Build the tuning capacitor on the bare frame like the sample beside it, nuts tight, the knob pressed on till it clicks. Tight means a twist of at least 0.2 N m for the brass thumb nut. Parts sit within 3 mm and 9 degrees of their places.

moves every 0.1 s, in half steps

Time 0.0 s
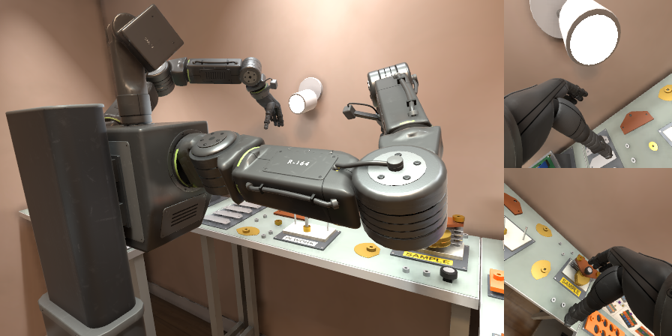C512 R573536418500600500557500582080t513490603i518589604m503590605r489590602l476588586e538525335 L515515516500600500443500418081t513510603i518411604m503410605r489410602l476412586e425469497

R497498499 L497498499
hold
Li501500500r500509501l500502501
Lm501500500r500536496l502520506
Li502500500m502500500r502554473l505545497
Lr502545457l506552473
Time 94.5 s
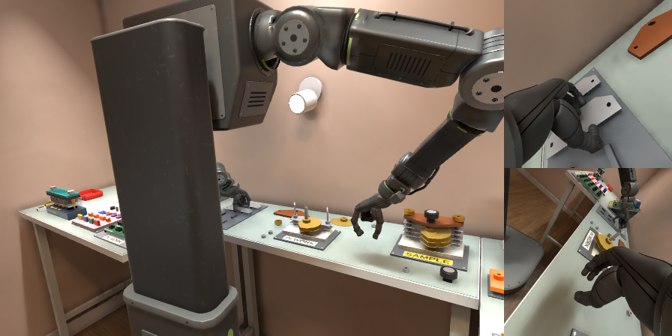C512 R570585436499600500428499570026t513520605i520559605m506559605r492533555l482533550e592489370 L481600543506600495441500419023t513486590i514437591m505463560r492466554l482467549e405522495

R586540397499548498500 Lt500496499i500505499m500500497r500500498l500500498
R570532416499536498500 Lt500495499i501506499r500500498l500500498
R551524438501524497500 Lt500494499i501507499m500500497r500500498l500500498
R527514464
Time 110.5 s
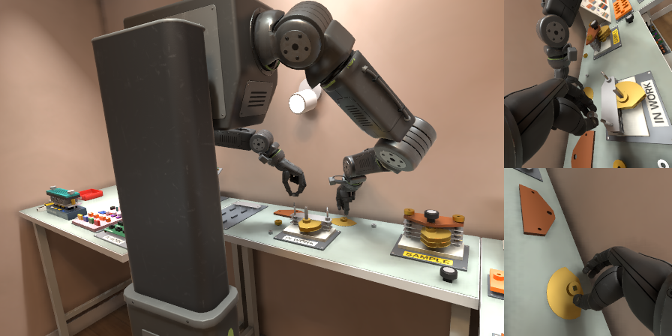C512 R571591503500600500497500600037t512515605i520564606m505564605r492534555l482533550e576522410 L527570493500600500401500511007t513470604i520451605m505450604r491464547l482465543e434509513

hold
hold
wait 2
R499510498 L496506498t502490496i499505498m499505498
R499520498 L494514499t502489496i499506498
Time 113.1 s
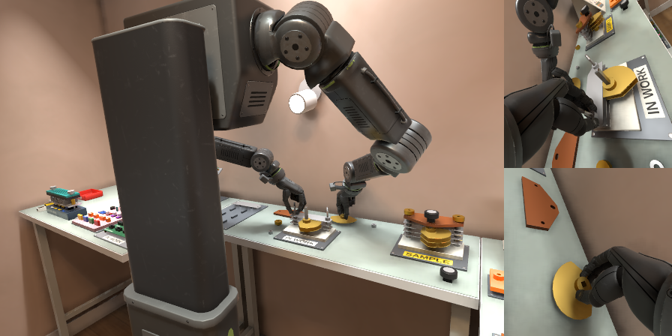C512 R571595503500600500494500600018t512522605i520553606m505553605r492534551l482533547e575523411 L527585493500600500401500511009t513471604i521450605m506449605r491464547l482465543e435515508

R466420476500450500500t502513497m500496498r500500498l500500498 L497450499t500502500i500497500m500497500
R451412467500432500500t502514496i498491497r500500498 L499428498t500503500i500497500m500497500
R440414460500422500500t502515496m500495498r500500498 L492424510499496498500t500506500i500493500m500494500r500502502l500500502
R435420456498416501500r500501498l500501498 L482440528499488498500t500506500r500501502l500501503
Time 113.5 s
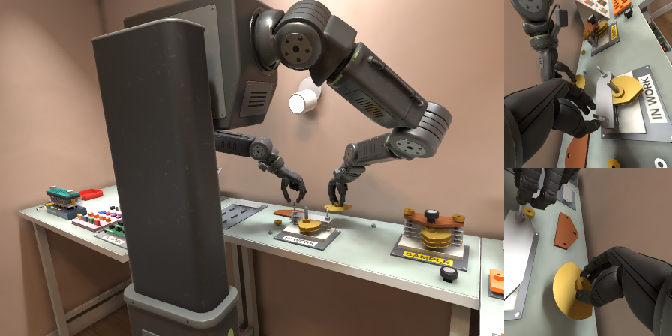C512 R564581498501600500459500591018t512523605i520553606m505553605r492534549l482533545e583515408 L526574494500600500400500510018t513476604i521445605m506444605r491465548l481465544e433512511

R431426454499412503500 L463470558499476498500t500505500r500502506l501502505e455478514
R429432455499412503500 L446500588499462498500t500509500i499493500m500493500r500500504
R428438453499410503500 L431524612498450497500t500511500i499490500m500490500r500500502l500500503
R425440452498412501500r499501499l500501499 L422540624496440498500r500500502l500500501
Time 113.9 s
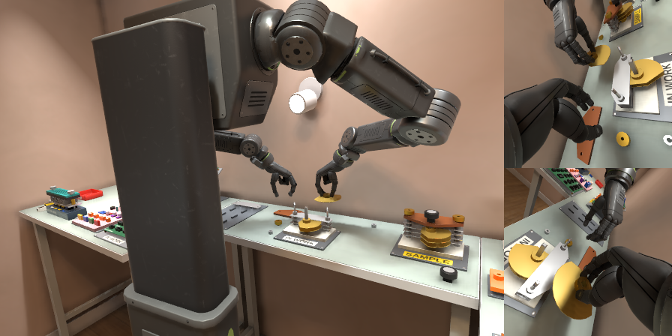C512 R553571491500600500421500561018t512523605i520553606m505553605r492535548l482534544e587509408 L518574508501600499401501488038t513485604i520435605m506435605r491465552l482467548e424509512

R423446449498412501500 L419550631495432496500i500495500l500500501
R419454447498416501500 L418552634496428498500l500500501
R423472449498424501500 L418554634496426498500r500500502
R431498454498434501500 L418554634496426498500l501500501
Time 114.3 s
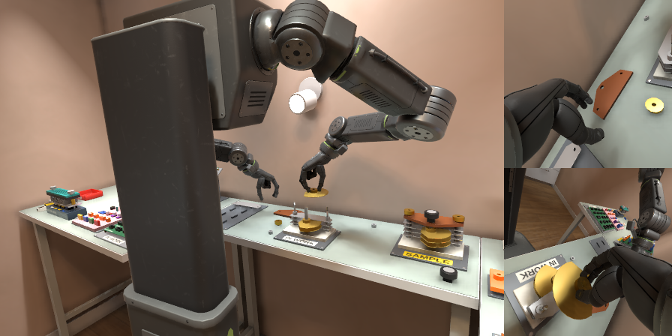C512 R540564482501600500402500520018t512523605i520553606m505553605r491535547l482535543e588508411 L505583530504600496413501450044t513489604i520433605m506432605r492466554l482467549e414512508

R449522464500448500500 L419552631496430498500l501500501e488516484
R466538476501460502500 L422552624496438498500
R483538487500472500500 L431544609497450499500
L447536585498464501500r500501500
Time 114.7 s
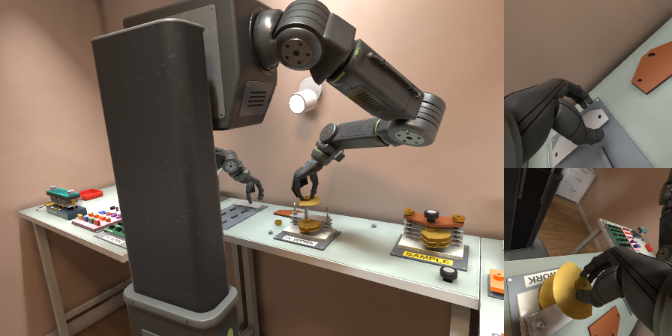C512 R535570479500600500400500497018t512523605i520553606m505553605r491535547l482535543e585510415 L493591550506600495435500424044t513489604i520433605m506432605r492466555l482467550e413515506

R498512497 L465522557498476501500
L481510531500488500500
hold
R499498498 L498500501
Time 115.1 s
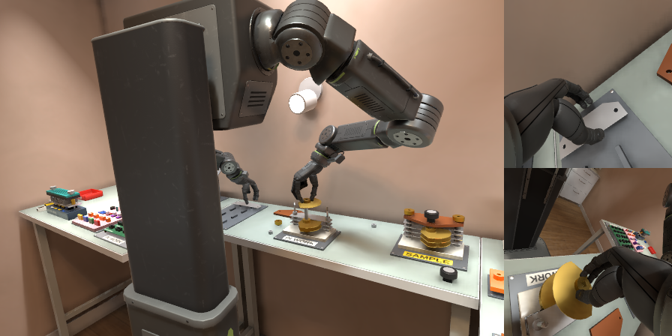C512 R535571479500600500400500495018t512523605i520553606m505553605r491535547l482535543e584511416 L490593556507600495441500420044t513489604i520433605m506432605r492467555l482467550e414515506

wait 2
Rt503515496i499490497r500501500
hold
R501498497
hold
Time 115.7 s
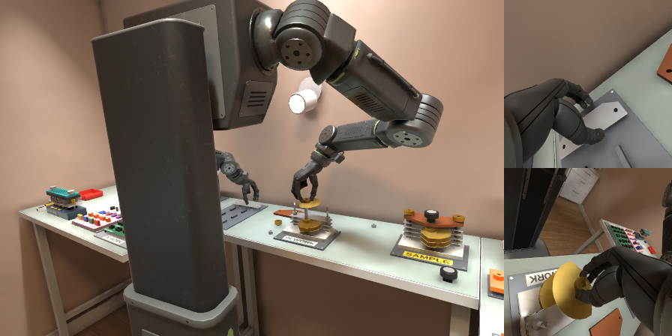C512 R535571479500600500400500495018t512523605i521553606m505553605r491536547l482535543e584511416 L490593556507600495441500420044t513489604i520433605m506432605r492467555l482467550e414515506

hold
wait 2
Lt500502501i500497501m499504499
Lt500509501i498490501m499515491
Lt500516500i495483499m499526477
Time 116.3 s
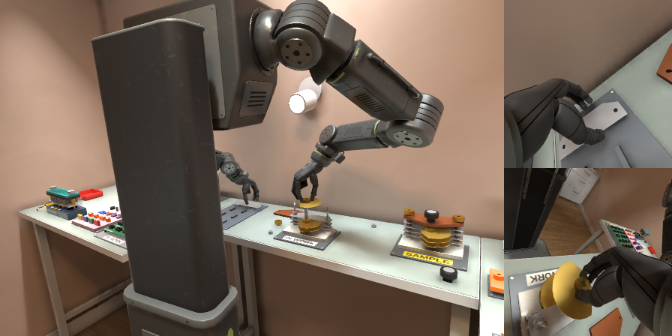C512 R535571479500600500400500495018t512523605i521553606m505553605r491536547l482535543e584511416 L490593556507600495441500420046t513492605i520429606m505438603r492467555l482467550e414515506

Lt500518499i494483498m500526465
Lt500514498i495488497m501515469
Lm501506481
Lm500501493
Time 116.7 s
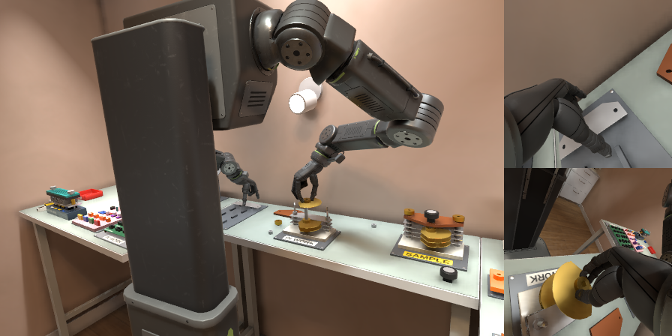C512 R535571479500600500400500495018t512523605i521553606m505553605r491536547l482535543e584511416 L490593556507600495441500420059t513509604i514412604m505463568r492467555l482467550e414515506

Lm500501497
Lm500500498
hold
L501498497e508478521
Le513458536
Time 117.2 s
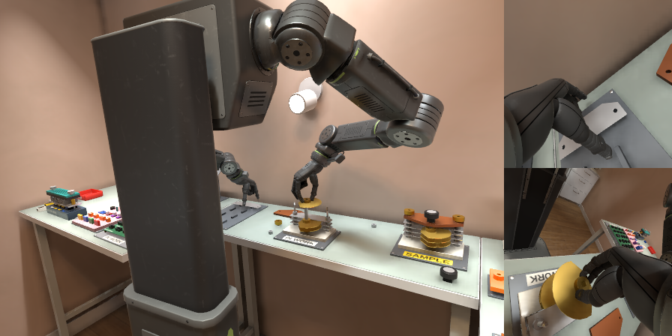C512 R535571479501600500400501495018t512523605i521553606m505553605r491536547l482535543e584511416 L490593556507600495441500420059t513511603i513414605m505463563r492467555l482467550e415515506

Le520442547
Le524440546
Le529440543
Le533444538
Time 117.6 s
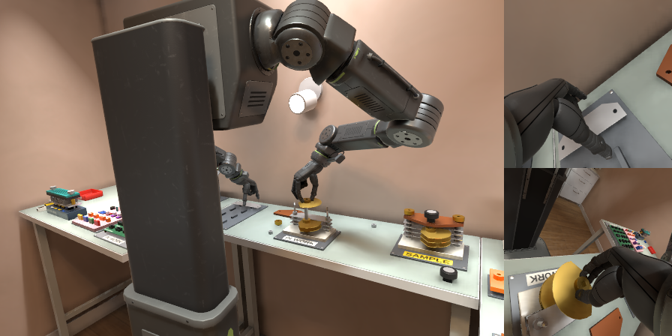C512 R535571479500600500400500495018t512523605i521553606m505553605r491536547l482535543e584511416 L490593556507600496441501420059t513511603i513414605m505463563r492467555l482467550e417505514

Le538446535
Le541448531
Le546450528
Le548454524
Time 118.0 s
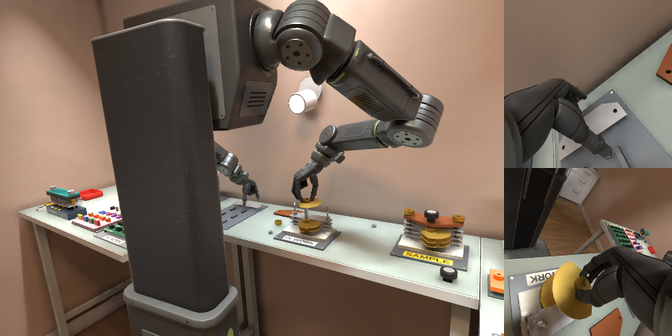C512 R535571479501600500400501495018t512523605i521553606m505553605r491536547l482535543e584511416 L490593556507600496441501420059t513511603i513414605m505463563r492467555l482467550e423497519

Re503494505
hold
hold
hold
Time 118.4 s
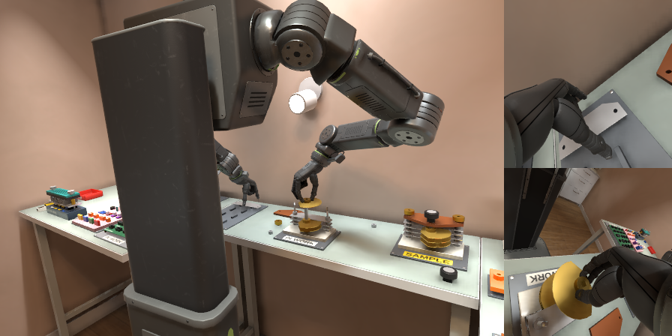C512 R535570479500600500400500496018t512523605i521553606m505553605r491536547l482535543e585510416 L490593556507600495441500420059t513511603i513414605m505463563r492467555l482467550e427493521

hold
R496504498500504500500
R496510498500506500500
R496514498t504515496i497489497m500496499
R496514498
